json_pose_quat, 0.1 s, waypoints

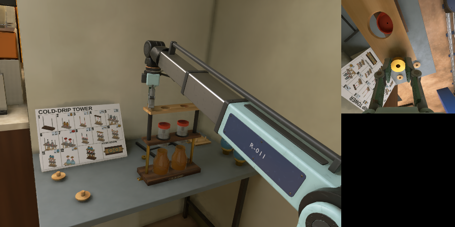R 830 3 1134, 0 0 -100, -92 38 0, 27. Camera -78 466 1433, 81 -50 -32, -50 -86 9
{"arm": {"position": [0.830, 0.003, 1.134], "rotation": [0.000, -0.556, 0.831, 0.003], "gripper": 0.027}}

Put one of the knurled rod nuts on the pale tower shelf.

{"arm": {"position": [0.831, 0.003, 1.129], "rotation": [0.001, -0.556, 0.831, 0.002], "gripper": 0.016}}
